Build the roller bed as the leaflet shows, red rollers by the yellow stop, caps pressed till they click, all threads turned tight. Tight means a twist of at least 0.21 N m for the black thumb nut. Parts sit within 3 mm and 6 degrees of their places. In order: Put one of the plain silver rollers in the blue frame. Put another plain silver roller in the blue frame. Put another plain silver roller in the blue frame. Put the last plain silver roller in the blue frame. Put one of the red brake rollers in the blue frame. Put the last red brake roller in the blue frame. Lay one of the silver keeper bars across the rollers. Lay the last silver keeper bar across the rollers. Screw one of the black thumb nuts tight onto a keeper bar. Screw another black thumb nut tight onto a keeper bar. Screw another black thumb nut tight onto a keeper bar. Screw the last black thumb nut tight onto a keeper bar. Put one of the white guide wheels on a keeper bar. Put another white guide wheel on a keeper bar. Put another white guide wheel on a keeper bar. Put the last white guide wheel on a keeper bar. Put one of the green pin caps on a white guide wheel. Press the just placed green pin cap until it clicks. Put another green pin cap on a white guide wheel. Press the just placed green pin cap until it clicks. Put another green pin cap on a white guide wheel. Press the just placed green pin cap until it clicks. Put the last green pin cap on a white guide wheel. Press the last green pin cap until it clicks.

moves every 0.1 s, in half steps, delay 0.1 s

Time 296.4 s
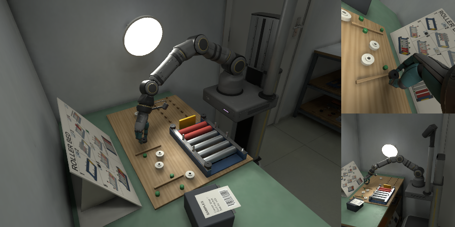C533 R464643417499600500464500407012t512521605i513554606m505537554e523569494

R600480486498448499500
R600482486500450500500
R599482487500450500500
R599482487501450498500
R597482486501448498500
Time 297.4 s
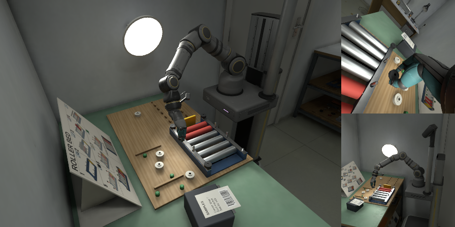C533 R501636411499600500529500404013t512521604i512555606m505538552e527561500

R597480486501450498500
R597480486501450498500
R597482486500448500500
R599482487500448500500
R597482486500450500500
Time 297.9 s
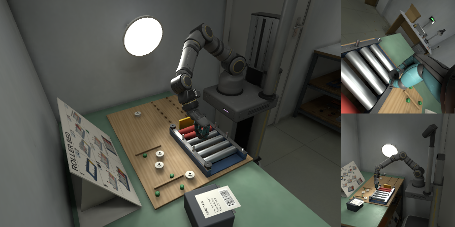C533 R521633409500600500560500420013t512521604i512555606m505538552e528560497

R597480486500450500500
R597482486500450500500
R597482486501450498500
R596484488501450498500
R590490489501450498500
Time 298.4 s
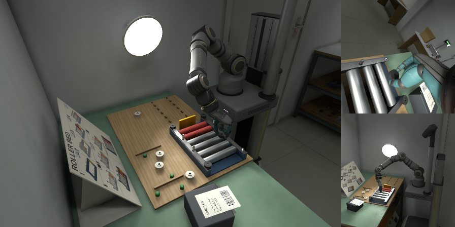C533 R543629405499600500586500448013t512521604i512555606m505538552e531561491

R580502490500450500500
R570522491498450499500
R558548492498452499500
R544566495500456500500
R527572499500466500500
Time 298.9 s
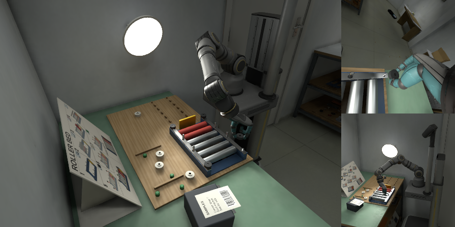C533 R559631403500600500598500480013t512521604i512555606m505538552e533566482

R513558499500476500500
R504536500
hold
hold
hold
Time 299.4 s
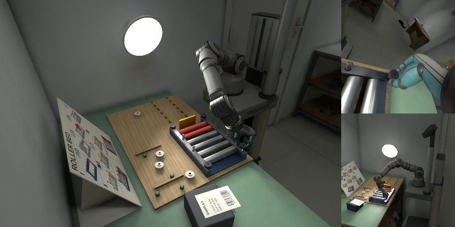C533 R562642402500600500600500497013t512521604i512555606m505538552e534573476

hold
R499500502
R502502501
R503506499
R503510499
R502512501
R499514502
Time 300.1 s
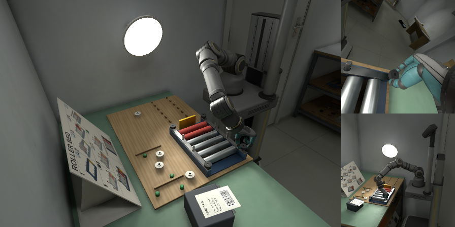C533 R563643402500600500600500497013t512521604i512555606m505538552e534574475

R499512502
hold
R499502502
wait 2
Rt500508498i501492498
Rt500501500i500499500
Rt500499500i500501500
R496500502t500499500i500501500
R487498506t500498500i500502500
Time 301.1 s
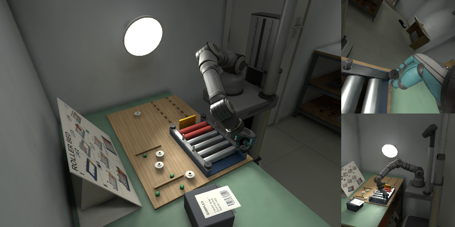C533 R563645402500600500600500497015t512520605i512556606m505538552e534574475

R477496506t500498500i500502500
R466494490t500495500i500507499m500499503
R460496470t500497500i501504499m500498506
R456498465m500499507
R458500477m500499506
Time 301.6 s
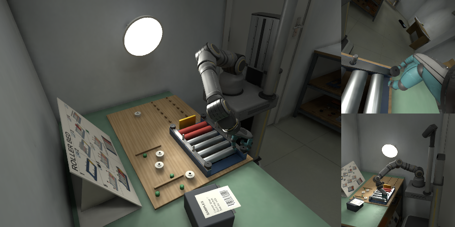C533 R559644401500600500600500497024t512516604i512568606m505537555e533576474

R467500507i501494499m500500504
R483498534i500497500m500500503
R502498552
R522498562t501501500
R539500554
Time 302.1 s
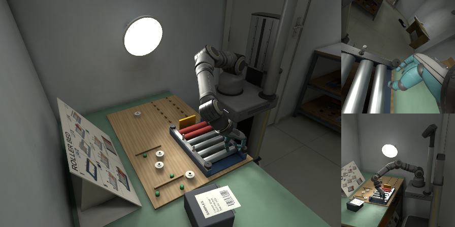C533 R553644401500600499600500496020t512515604i512559604m505536562e532577475

R548502533i500509502
R537502498i500511502
R521500468i500510501
R497498450i500503500
R478498443i499499500
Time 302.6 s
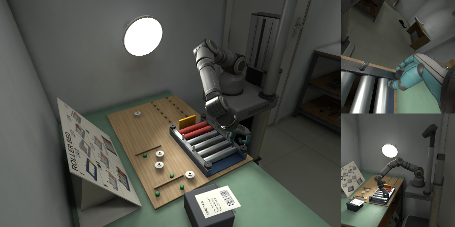C533 R560644406500600500600500497022t513516604i513565606m505536562e532573478

R463498454
R458500473i499492499
R465498506i500491499
R483498534i500497499
R504498553
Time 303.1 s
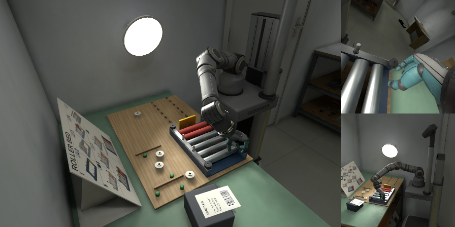C533 R555644398500600500600500497021t513516604i512563605m505536562e534579472

R521498559i501501500
R538500551i501505501
R546500532i500510502
R537502498i500512502
R520500470i499511502
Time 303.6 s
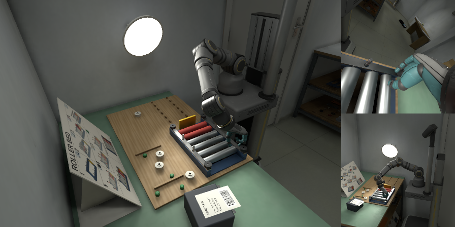C533 R557644408500600499600500497017t513516604i514557604m505536562e531572480

R497500450i499503500
R476498444i499498500
R464498456i500495499
R458498473i500492499
R465500506i500491499
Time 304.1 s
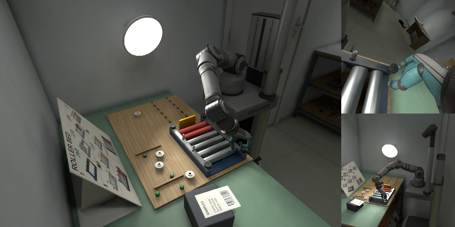C533 R558644399500600500600500497024t513516604i512569606m505536562e534577473

R481500533i500497500
R504498553i500500501
R521498559
R538500551i501505501
R546500532i500510501
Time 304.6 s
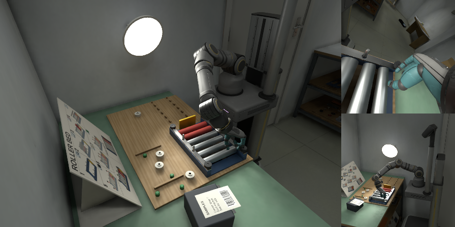C533 R553644403500600499600500496017t513516604i512556605m505536562e531574477

R537500498i500512501
R520500470i499511501
R497500450i499504500
R476500444i499499500
R464498456i500495500
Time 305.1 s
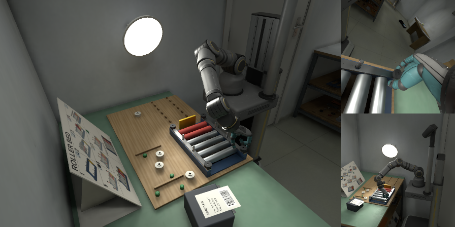C533 R560644405500600500600500497022t513516604i513567606m505536562e533574476

R458498473i500492499
R465498506i500491499
R481498533i500497500
R504498553i500500501
R521498559i500501500
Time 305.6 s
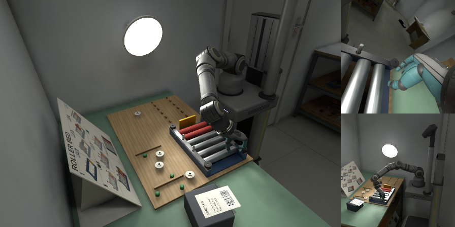C533 R554644400500600500600500497020t513516604i513561605m505536562e533578473

R538500551i501504500
R546502532i500509501
R537502498i500512502
R520500470i499512501
R497498450i500505500
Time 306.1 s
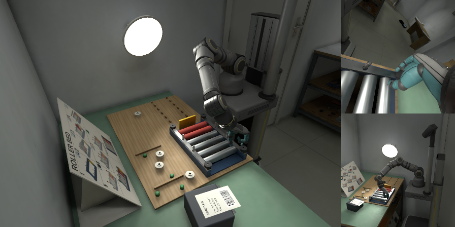C533 R559644407500600500600500497020t513516604i513561605m505536562e532571479

R476498444i500499500
R464498456i499495500
R459500471i499492500
R467500488i500491500
Ri500497500
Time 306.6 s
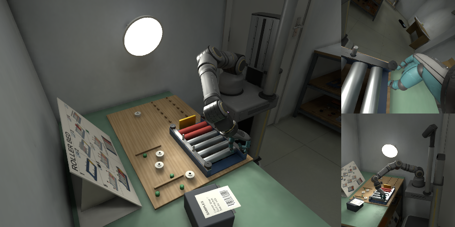C533 R556644398500600500600500497022t513516604i512565606m505536562e535578472

hold
R497498501i500501500
hold
hold
R497498519
R499498538
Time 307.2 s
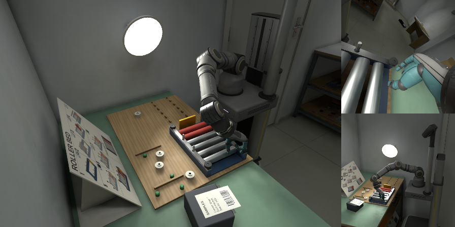C533 R554644398500600500600500497020t513516604i513563606m505536562e535579471

R509498556
R523498560
R541500555
R547502538i500509501
R539500502i500512501
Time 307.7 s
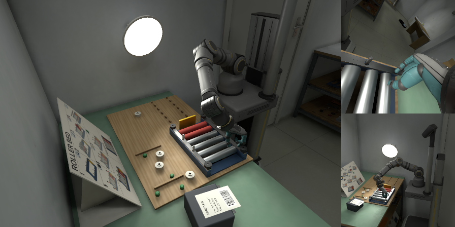C533 R556644407500600499600500497016t513516604i514555604m505536562e531572479

R518500469
R493498445i500501500
R473500435
R458498447i499496500
R451500469i499492500
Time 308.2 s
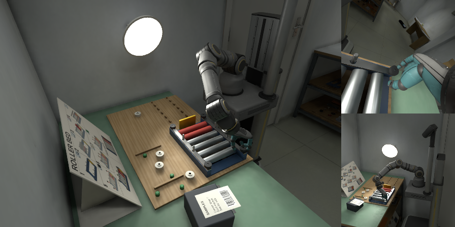C533 R559644402500600500600500497024t513516604i513569606m505536562e534575474

R460498507
R478498538i500499500
R503498562
R525498568
R544500557
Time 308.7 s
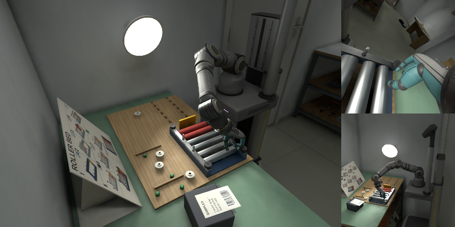C533 R553644403500600499600500497019t513516604i512559605m505536562e532576475

R552500534i500506501
R541500496i500508501
R517498466i500502500
R491498444
R473498435
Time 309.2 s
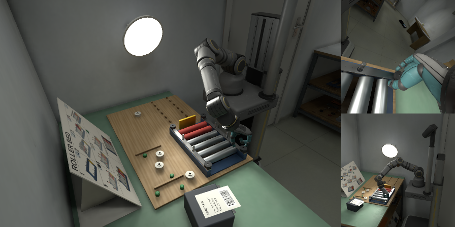C533 R560644407500600500600500497021t513516604i513564606m505536562e532571478

R458500444i499497500
R452500467i500493499
R461500506i500493499
R477498540i500498500
R500498562i500501500
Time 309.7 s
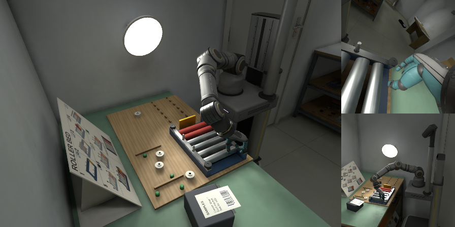C533 R554644398500600500600500497020t513516604i513562605m505536562e535579471

R524498570
R542500556
R552500534i500506501
R541500496
R520498465i500501500
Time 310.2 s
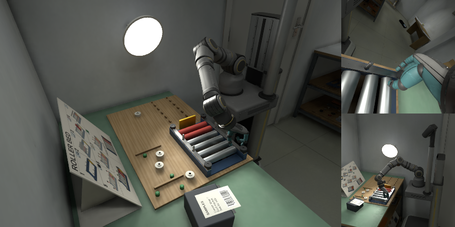C533 R558644408500600500600500497020t513516604i513562605m505536562e531571480

R492498442
R473498435
R457500446i499497500
R450500467i499493500
R461500506i500494500
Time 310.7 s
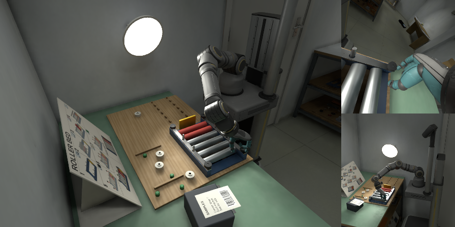C533 R557644399500600500600500497023t513516604i513567605m505536562e535577472

R478498538i500499500
R500498562
R524498570e473452556
R542500556
R552502534i500506501
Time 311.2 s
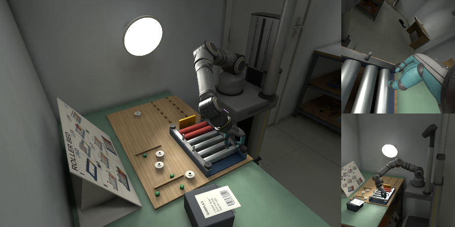C533 R554644406500600500600500497018t513516604i513557605m505536562e532574477

R541498496i500507501
R522500469i500502500
R517502463
R518506471i500499500
R515504484
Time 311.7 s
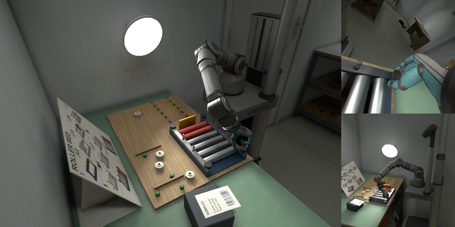C533 R561644404500600500600500497021t513516604i513564605m505536562e533573477

hold
hold
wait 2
Rt500505500i500495500
hold
Ri500495500
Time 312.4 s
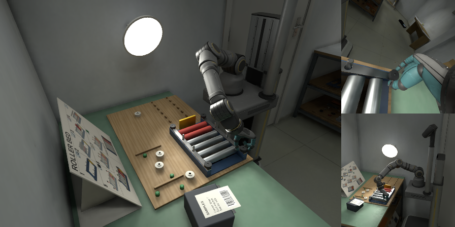C533 R563645403500600500600500497019t513517604i513562605m505536562e534574475

Rt500504500i500494500
Rt500499500i500497500
R498500503500502500500t500510498i501489497m500500499
R496500502500520500500t502522493i503479492m500500497
R496500502500540500500t503531488i505471487
R497498501500556500500t504529488m500500497
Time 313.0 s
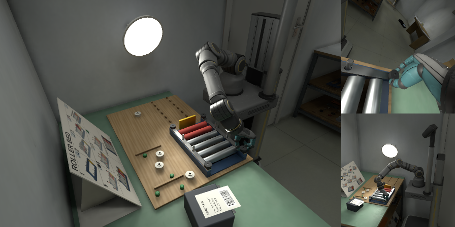C533 R563645403500600500600500497012t512521604i513556605m505536562e534574476

R498498503500562500500t505530488i505471487m500500497
R500498504500566500500
R500498504500566500500m500500497
R498498503500568500500
R499498502500566500500t512528488m500500497
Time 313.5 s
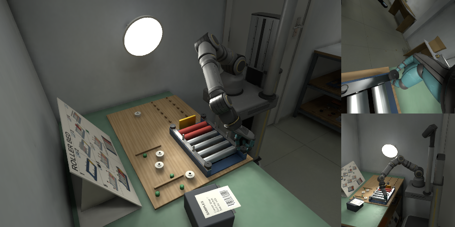C533 R563645403500600500590500456009t507524604i514555605m506536557e533566483

R498498503500568500500
R498498503498564499500
R500498504498548499500t515528488m500501499
hold
hold
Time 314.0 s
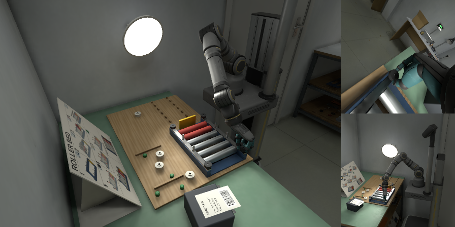C533 R562645402500600500563500422008t506525603i515554605m506537554e537557488

hold
Rt516528488m500501499
hold
Rt517528487
hold
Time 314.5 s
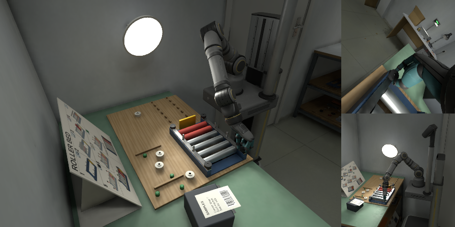C533 R562645402500600499560499420008t506525603i515554605m506538553e538556488

Rt518529487
hold
R504498505502510501500
R504498505502528501500
R504498505500544500500
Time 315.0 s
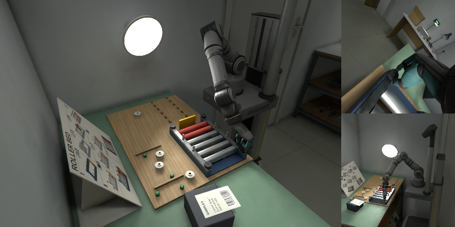C533 R562645402500600499559499419009t508525604i515554605m506538552e538556488

R504498505500554500500t518529486
R506498506501558498500
R506498506501560498500
R507498504500550500500
R507498504500534500500
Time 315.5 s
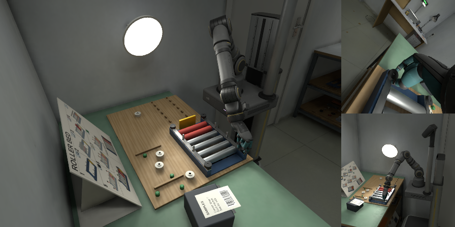C533 R561645402500600500529500404009t508525604i515554605m506538552e548549488

hold
hold
Rt506526489
hold
hold
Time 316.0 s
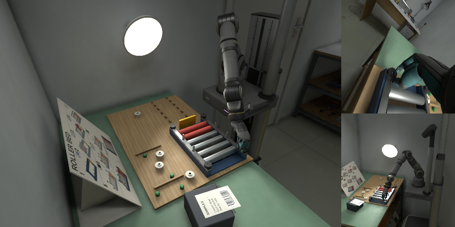C533 R560645402500600500515500401006t510527603i514551604m506538552e554547488

hold
R501498503500500500500
Rt510522490
hold
Rt510523490i505473486
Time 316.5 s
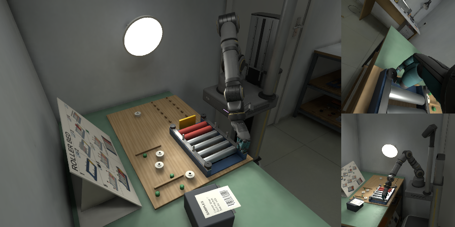C533 R560645402499600499514500401001t507530602i514550604m506538552e555547488

hold
hold
hold
R501498503500500500500
hold
hold
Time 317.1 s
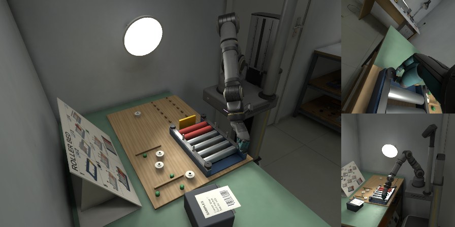C533 R560645402499600499514499401000t508532602i514548604m506538552e554547488

Rt504512494i505478488
Rt504511493
Rt504510493
Rt504509493i505478488
R511498509501498498500t504502497i504485493m500500501
R520498510t502486503i501502501m500500504
R523498512502496497500t501475505i500518504m500499506
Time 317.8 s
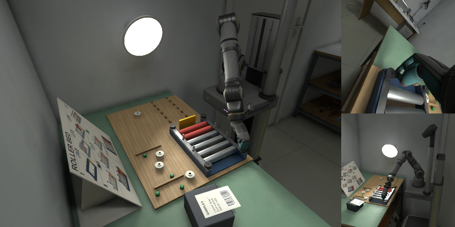C533 R559645401499600499513499401000t510543597i514546604m506538552e554547487

Rt501469505i500521503m500499508
Rt502468506i500519502
Rt506471505i500507500m500499504
R502504501500500500500t508485503i500500499
R500500500500498500500t504500501
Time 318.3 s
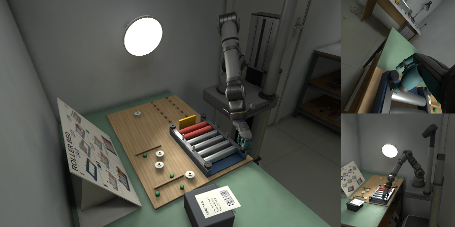C533 R562645403500600500515500401029t509511603i513568607m506537561e555547488

R499500502502472501500t501507501
R499500502502440501500t499508500i499499499
R497498501500410500500
R496496500498396499500t500503500
R496494500497390498500
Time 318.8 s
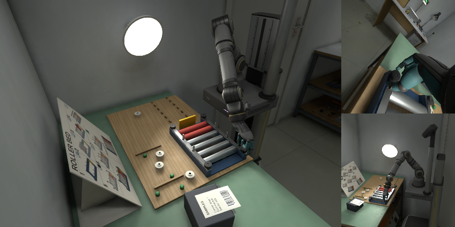C533 R563646403499600501539502408025t513513604i513565606m506536562e546551488

R497494501499390497500i500499500
R497496501499390497500
R497498501501392498500
R497500501501416498500
hold
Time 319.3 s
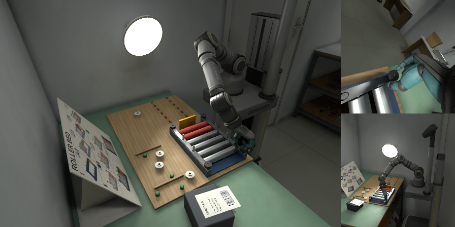C533 R563645403500600500591500459023t513514604i513564606m506536562e532567483

R498500503
R498500503500494500500
hold
R499498502
Rt500503501i500494500
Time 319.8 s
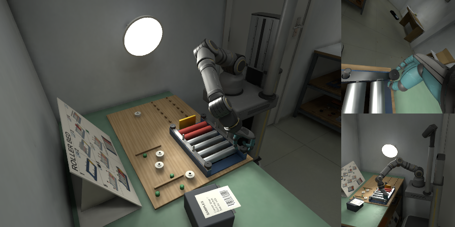C533 R562645403500600500598500480023t513514604i513564606m506536562e532572479

R500498500t500504501
Rt500504500i500493499
Rt500505500i500493500
Rt500505500i500496500
Rt500504500i500500499
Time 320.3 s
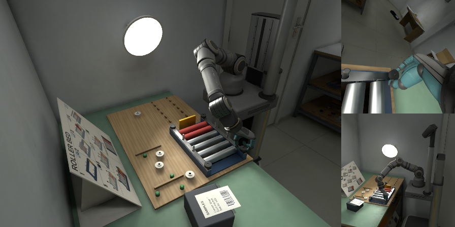C533 R563645403500600500598500480015t513519605i512557606m506536562e532572479

R497500501500508500500t500503499i501494498
R499500502500524500500t501514496i503482495m500500498
R499498502498542499500t502524491i505472489m500500497
R498498503498554499500t503529488i506469485
R498498503500558500500i505470486m500500497
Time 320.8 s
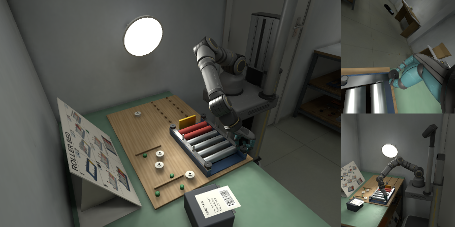C533 R563645403500600500595500467011t512522604i513554605m506536560e531570480

R496498502500560500500m500500497
R497498501500560500500
R497498501500560500500t508528489m500500497
R494498501500554500500t510529488i504471486
R494498501499538502500
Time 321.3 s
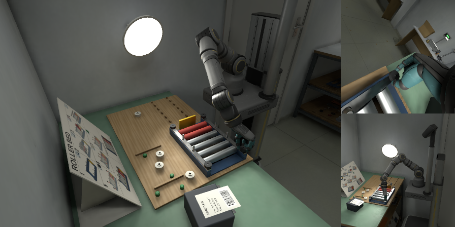C533 R563645403500600500577500436009t506523604i515553605m506536556e534562486

Rt514529488m500500498
hold
Rt517529488m500501498
hold
Rt518529488
hold
Rt519529487
hold
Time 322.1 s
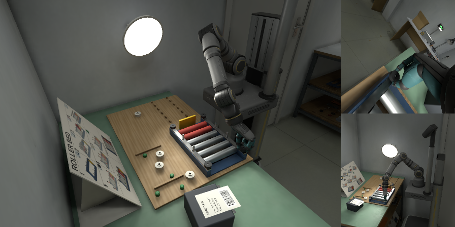C533 R563645403500600500566500425009t504523603i515553605m506537553e536558488

R497498501500500500500t520530487i504472487
hold
hold
hold
R499498502500500500500t520531486i505473487
